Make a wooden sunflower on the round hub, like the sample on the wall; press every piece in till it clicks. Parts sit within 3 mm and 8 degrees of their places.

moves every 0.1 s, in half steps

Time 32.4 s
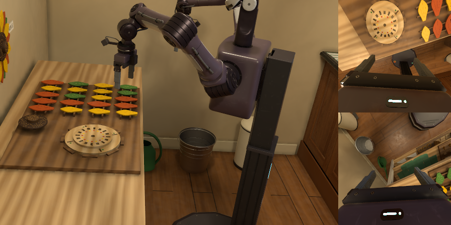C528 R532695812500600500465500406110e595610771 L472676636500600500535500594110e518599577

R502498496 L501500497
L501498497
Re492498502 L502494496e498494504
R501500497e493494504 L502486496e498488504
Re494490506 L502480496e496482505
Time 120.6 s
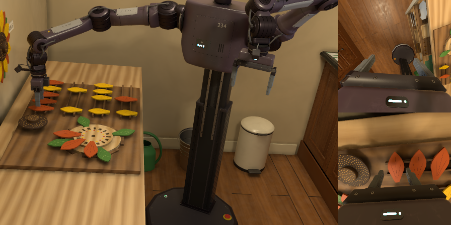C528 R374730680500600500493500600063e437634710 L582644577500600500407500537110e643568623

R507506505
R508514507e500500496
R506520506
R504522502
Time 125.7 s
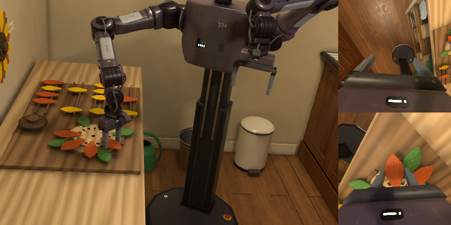C528 R464733611500600500434500425055e444635676 L583644576500600500407500537110e643567622

R499498503
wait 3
R502502503
R502506503
R501510502
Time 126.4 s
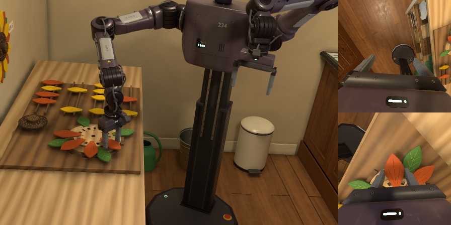C528 R464734611500600500433500425055e444636677 L583644576500600500407500537110e643567622

R501510502
R501510502
R501508502
R501504502500500500500
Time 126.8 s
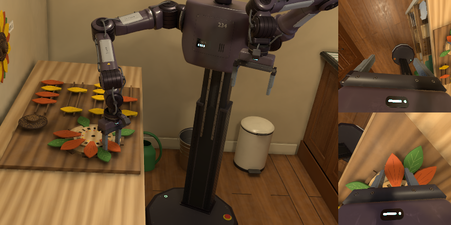C528 R464736611500600500434500425055e445637676 L583644576500600500407500537110e643567622

hold
hold
R501500502500500500510
R501500502500500500509
hold
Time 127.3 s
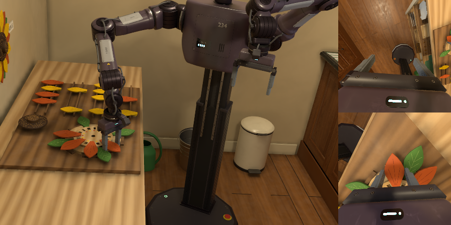C528 R464736611500600500433500425063e445637676 L583644576500600500407500537110e643567622

hold
R501496502
R500480504
R497466506500500500460
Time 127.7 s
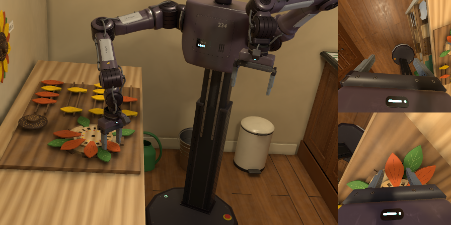C528 R464734611500600500433500425057e444636676 L583644576500600500407500537110e643567622

R489470513500500500460
R481482523500500500460
R475492526500500500465
R474498527
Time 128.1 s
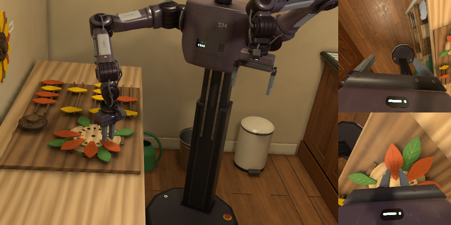C528 R459730615500600500433500425024e442634681 L583644577500600500407500537110e643567622

R476504523
R481506520
R487510514
R495512507
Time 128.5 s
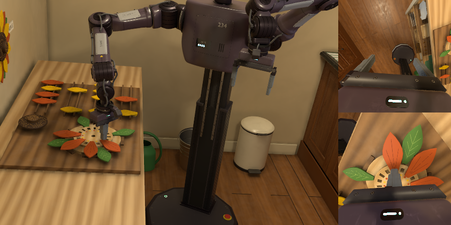C528 R455733619500600500434500425000e440634685 L583644577500600500407500537110e643567622

R499516505
R501522502
R501526502
R501530502
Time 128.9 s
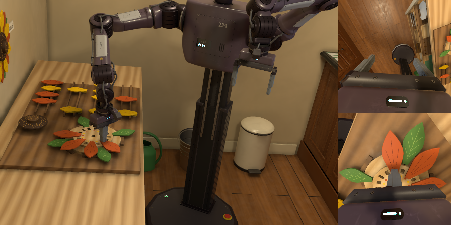C528 R455735619500600500433500425000e441635685 L583644577500600500407500537110e643567622

R501532502
hold
hold
hold
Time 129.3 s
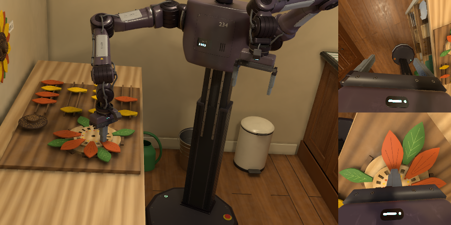C528 R455735619500600500433500425000e441635684 L583644577500600500407500537110e642567622

R503496505500502500540
R503464514500510500540
R506440547498534501540
R514440589498558501540
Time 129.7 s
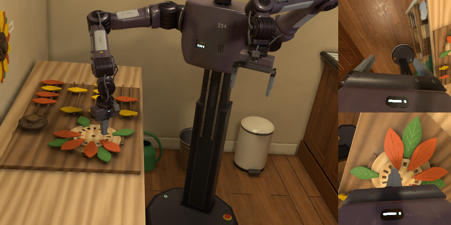C528 R455727625500600500421500438000e439633690 L582645575500600501407500537110e643567622

R520464615498574501540
R520488624500582500540
R518500625502584499540
R515502620499584498540
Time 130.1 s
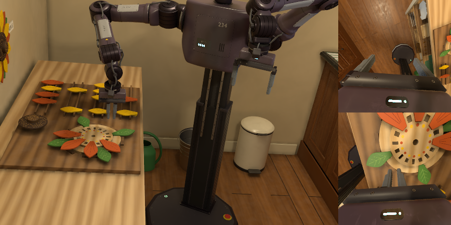C528 R459724652500600500400500496021e436629714 L583644577500600500407500537110e643567623

R517502619499584498540
R519502623502584499534
R520500624502584499500e537460605
R520500624500584500500e550460607
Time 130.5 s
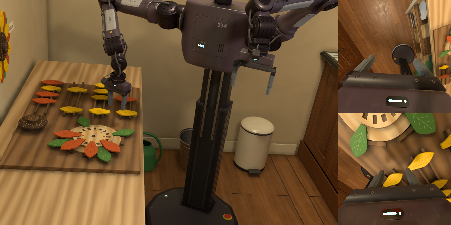C528 R462725679500600500418500557062e442621739 L582644577500600500407500537110e643567622

R519500623500584500500
R518500621500582500500
R517500615500578500500
R517500603500572500500e586448571
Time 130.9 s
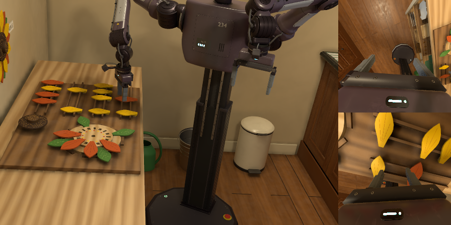C528 R465725705500600500466500594062e459609761 L582644577500600500407500537110e643567622

R516502592500556500500e582458555
R513504580500540500500e570464538
R511508567500524500500
R508512551500510500500e525476507
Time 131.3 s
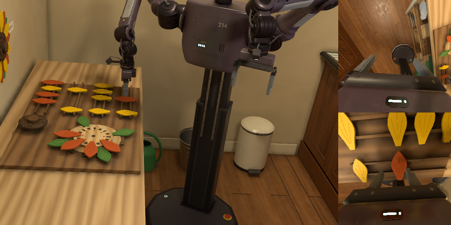C528 R467726721500600500493500600062e474600770 L583644577500600500407500537110e643568622

R505516529e492486491
R502518512e478498485
R500512504e482502489
R501504502500500500500
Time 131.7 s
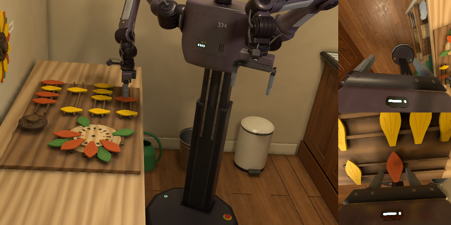C528 R467730724500600500493500600062e472599768 L582644576500600500407500537110e642567622

hold
hold
R501516502
R501532502
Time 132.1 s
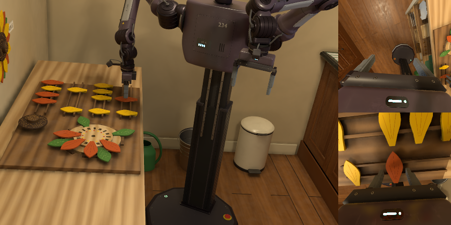C528 R467732724500600500493500600062e471600768 L583644577500600500407500537110e643567622

R500534500
R500528500
R502518503500502500500
R504508502
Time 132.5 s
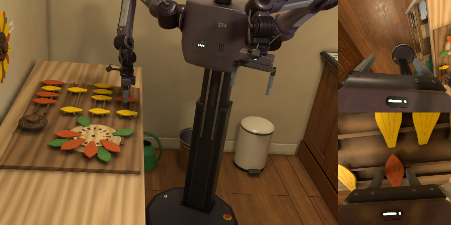C528 R467738724500600500494500600062e466604766 L582644577500600500407500537110e643567622

hold
R503500501
R502500499500500500482
hold
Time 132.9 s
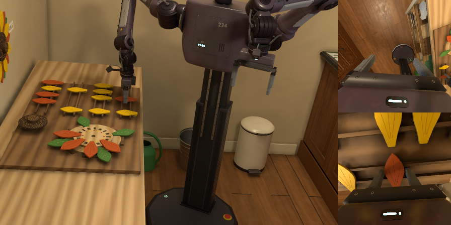C528 R467738724500600500494500600062e465604765 L583644577500600500407500537110e643567622

hold
hold
hold
hold
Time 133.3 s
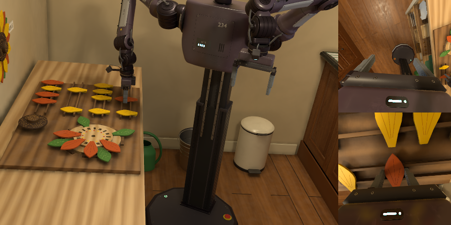C528 R467738724500600500494500600055e465605765 L582644577500600500407500537110e643567622

hold
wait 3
R503472501e524484514
R501446495500504500500e541470520
R500440468500526500500
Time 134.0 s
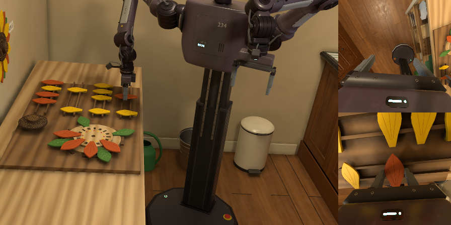C528 R467732723500600500495500600055e470601768 L582644577500600500407500537110e643567622

R499448438500550500500
R494468421500570500500
R493488414500580500500e439556470
R491498411502586499500e427566456
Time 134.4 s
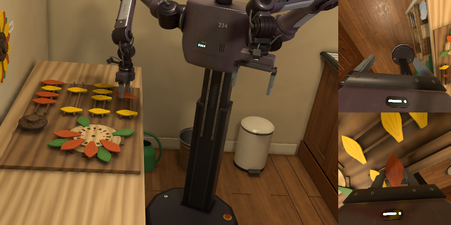C528 R466725707500600500542500591055e464607765 L583644576500600500407500537110e642568622

R491498411500588500500
R493496412500590500500
R496496412500590500500
R495498411500588500500
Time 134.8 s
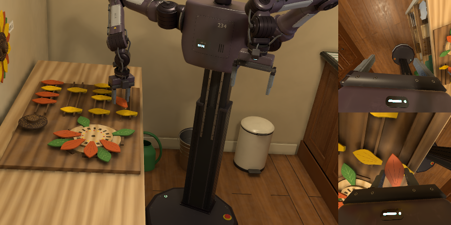C528 R464725687500600500590500544055e448618750 L582644577500600500407500537110e643568622

R494498409500588500500
R493498412500590500500
R493498412500590500500
R494498413498588501500e472514406
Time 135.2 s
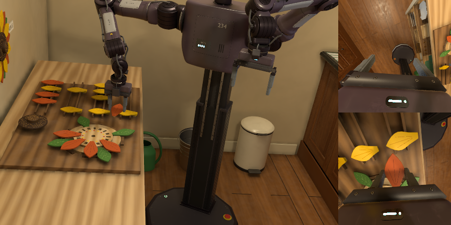C528 R463725667500600500598500478055e439625730 L582644576500600500407500537110e643568622

R495502415498582501500e480510408
R495514431498562501500e489514424
R498530453500538500500
R500534475500518500500
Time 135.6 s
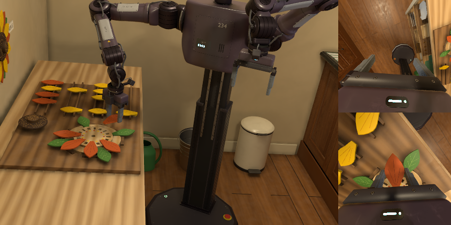C528 R462728651500600500577500436055e436628713 L583644576500600500407500537110e643567622

R501530493
R502518503
hold
hold
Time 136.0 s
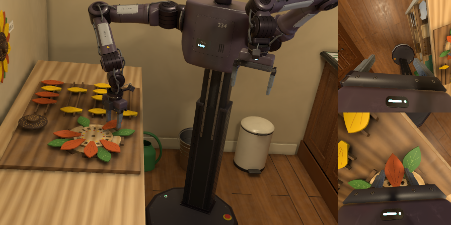C528 R462733650500600500575500434055e436629711 L582644577500600500407500537110e643567623

R501498502
hold
R500502500
R501506502
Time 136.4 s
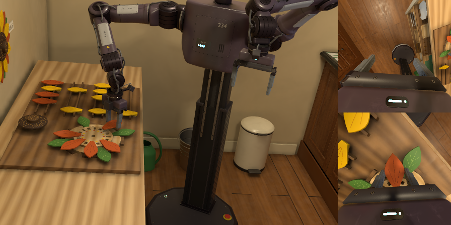C528 R461733650500600500575500434055e436629711 L583644576500600500407500537110e643567622

R502510503
R503510501
R502510499
R501508502
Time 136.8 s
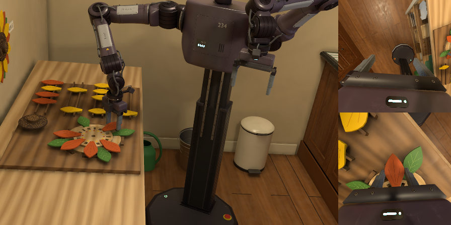C528 R461735650500600500575500434055e436630710 L583644577500600500407500537110e643567622

R501506502
hold
R503500501
hold
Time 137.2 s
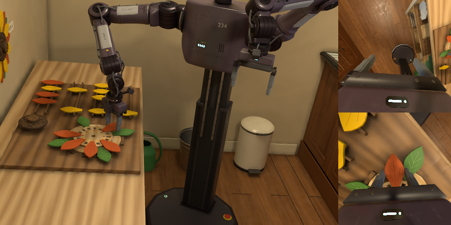C528 R461736650500600500575500434055e436630710 L583644577500600500407500537110e643567622

R503500501498502501510
R503500501498502501509
R503500501500500500500
hold
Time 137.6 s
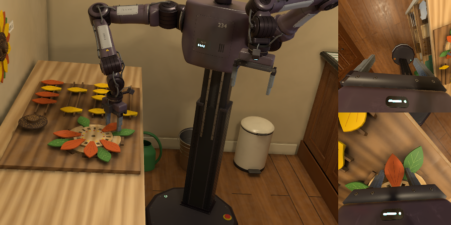C528 R461736650500600500575500434064e436630710 L583644577500600500407500537110e643567622

hold
R501498502
R501496502
R500482500
R498466497500500500460
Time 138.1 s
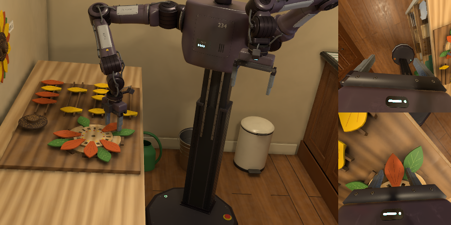C528 R461735650500600500575500434064e436630710 L582644577500600500407500537110e643567622

R490468490500500500460
R485480481500500500460
R479490475500500500465
R475498473
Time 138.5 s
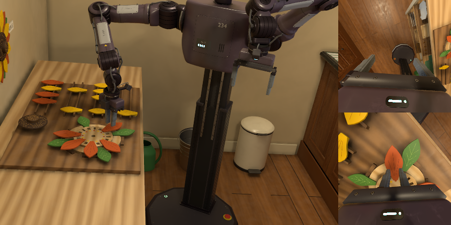C528 R458730646500600500575500434024e436629709 L583644577500600500407500537110e643567622

R480504477
R485506481
R490508487
R494510494
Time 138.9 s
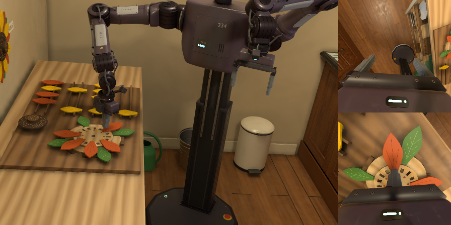C528 R454732641500600500575500434000e436630705 L582644576500600500407500537110e643567622

R497516499
R503522501
R503524501
R501530502
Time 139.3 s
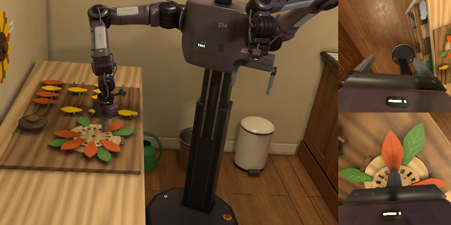C528 R453735641500600500575500434000e437631704 L583644577500600500407500537110e643567622

R502532503
hold
R502532503
hold
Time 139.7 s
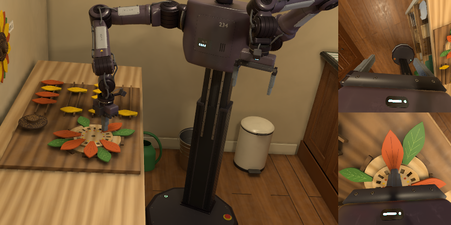C528 R453735641500600500575500434000e437631703 L583644577500600500407500537110e642567622

R502528503500500500540
R500502504500500500540
R495470507500502500540
R471444526500510500540
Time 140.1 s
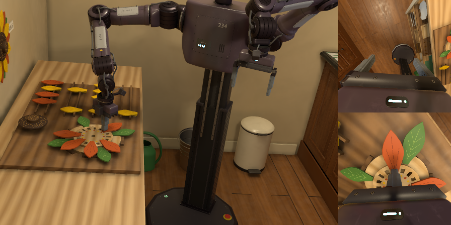C528 R453733641500600501575501434000e436631705 L582645576500600500407500537110e643568622

R445438550498520501540
R426460568498526501540
R414486572499528498536
R407500571500528500500
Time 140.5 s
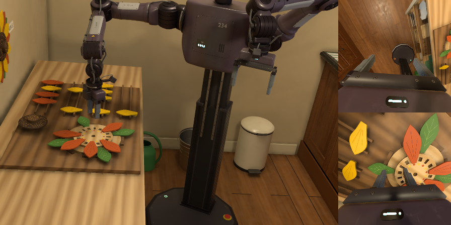C528 R437724653500600500562500421055e437626721 L583644577500600500407500537110e643567623

R407502567500528500500
R408500569500528500500
R409500570500528500500
R410498572501528502500
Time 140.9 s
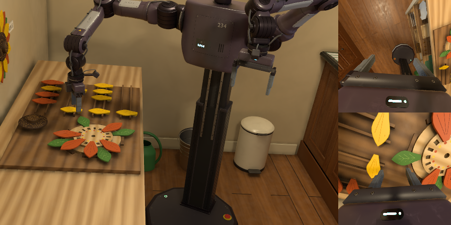C528 R415725668501600500543500410062e439624731 L582644576500600500407500537110e643567622

R411498574501528502500
R410500572500528500500
R411500569500528500500
R415500565501526502500
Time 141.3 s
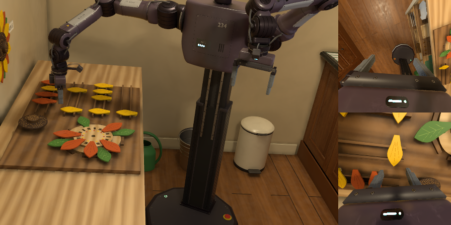C528 R395725684501600500523500403062e440623733 L582644577500600500407500537110e643567622

R423498558501524502500
R433498552501518502500
R445500545499512503500
R456506536498508501500e490508466
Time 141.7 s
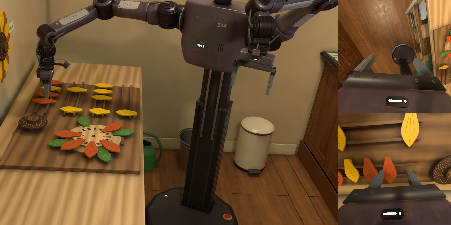C528 R379725695500600500509500400062e439625728 L582644577500600500407500537110e643568622

R467512530500504500500
R478512515
R495518507
R502510503
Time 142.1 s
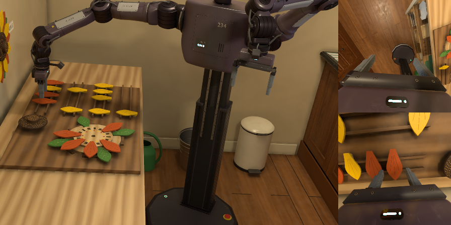C528 R373729699500600500507500400062e437627722 L582644577500600500407500537110e643568622

hold
hold
hold
hold
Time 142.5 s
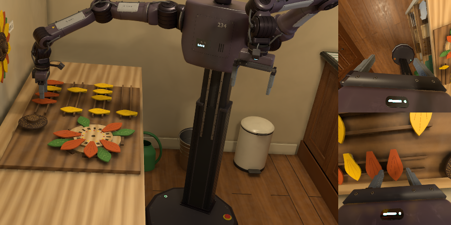C528 R373729699500600500507500400062e437627722 L582644577500600500407500537110e643567622

hold
R503498498
R503498498
hold
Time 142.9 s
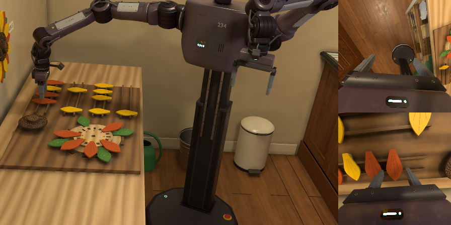C528 R373730699500600500507500400062e437627722 L582644577500600500407500537110e643567622

hold
R505516501
R504532500500502500500
R503534501
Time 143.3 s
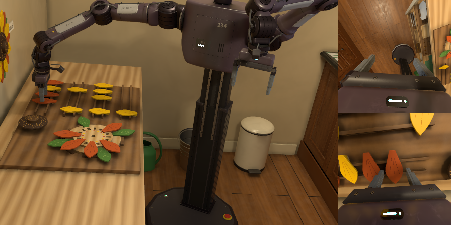C528 R373734699500600500506500400062e437629720 L582644577500600500407500537110e643568622

R503528501
R504516502
R504506502
hold
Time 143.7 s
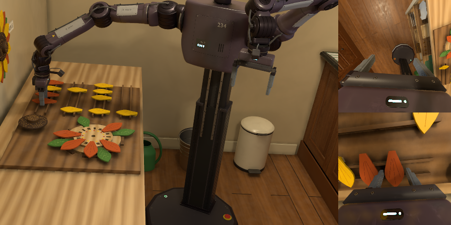C528 R373738699500600500506500400062e437631718 L582644577500600500407500537110e643567622

hold
R503498501500500500481
hold
hold
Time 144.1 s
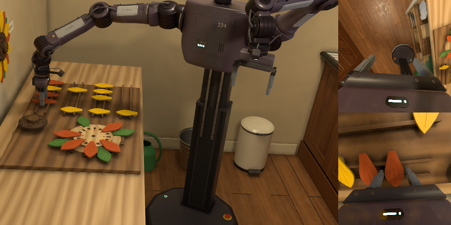C528 R373738699501600500506500400062e437632717 L582644577500600500407500537110e643567622

hold
hold
hold
hold
hold
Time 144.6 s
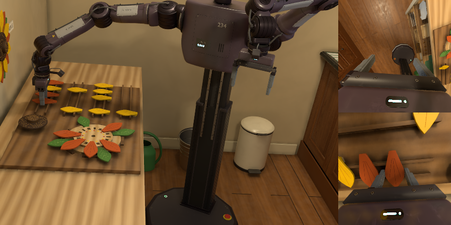C528 R373738699501600500506500400055e437632718 L582644577500600500407500537110e643567622

R504470500
R511444496499496503500
R536438479500482500500
R566446458500462500500
